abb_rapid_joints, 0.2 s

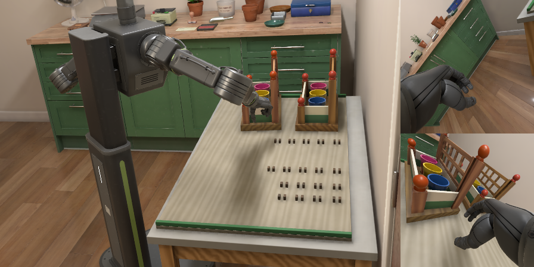R joints 42 78 -78 129 13 -43 87, 428 -252 119, 13 21 -97, 99 -2 13, 46, tips 13 11 105, 20 70 105, 5 68 105, -8 34 55, -18 33 50. L joints -51 26 53 132 45 -65 12, 241 495 139, -1 3 -100, -90 -43 -1, 16, tips 12 -25 105, 20 -53 106, 5 -54 105, -8 -34 56, -18 -33 50. Torso joints 754. Base. Camera -662 -1671 910, 45 79 -43, 84 -54 -10
T_ROB_R: MoveAbsJ [42.3,78.0,-78.2,128.8,13.1,-42.7,87.4], vmax, fine, tool0;
T_ROB_R: g_MoveTo 45.8;
T_ROB_R: Set_thumb [12.9,10.5,104.9];
T_ROB_R: Set_index [19.8,70.0,105.2];
T_ROB_R: Set_middle [5.3,67.9,105.4];
T_ROB_R: Set_ring [-8.2,33.7,55.3];
T_ROB_R: Set_little [-17.5,33.2,50.1];
T_ROB_L: MoveAbsJ [-51.4,26.2,53.4,132.2,44.7,-64.9,12.1], vmax, fine, tool0;
T_ROB_L: g_MoveTo 15.5;
T_ROB_L: Set_thumb [12.2,-25.3,104.5];
T_ROB_L: Set_index [19.7,-53.3,105.6];
T_ROB_L: Set_middle [5.0,-53.6,105.2];
T_ROB_L: Set_ring [-8.3,-33.6,55.8];
T_ROB_L: Set_little [-18.1,-32.9,50.5];
Set_torso [754.2];
Set_base [0.0,0.0,0.0];

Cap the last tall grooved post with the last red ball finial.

T_ROB_R: MoveAbsJ [52.3,84.0,-75.9,132.1,38.5,-44.1,62.2], vmax, fine, tool0;
T_ROB_R: g_MoveTo 45.1;
T_ROB_R: Set_thumb [12.9,10.4,104.9];
T_ROB_R: Set_index [19.7,68.7,105.2];
T_ROB_R: Set_middle [5.3,68.5,105.3];
T_ROB_R: Set_ring [-8.3,34.5,55.6];
T_ROB_R: Set_little [-17.7,33.2,49.5];
T_ROB_L: Set_thumb [12.2,-25.4,104.5];
T_ROB_L: Set_index [19.7,-53.2,105.7];
T_ROB_L: Set_middle [4.3,-53.7,105.2];
T_ROB_L: Set_ring [-8.1,-33.6,55.4];
T_ROB_L: Set_little [-17.6,-32.7,50.1];
Set_base [0.1,0.1,0.0];
